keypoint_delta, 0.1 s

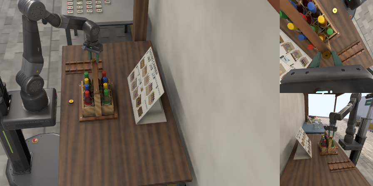R -236 1253 1528, 0 100 0, -91 0 41, 37. Base. Camera 1500, 3 71 70, 100 -4 0

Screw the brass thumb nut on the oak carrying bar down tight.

R500499500506500525496501474 B500500500
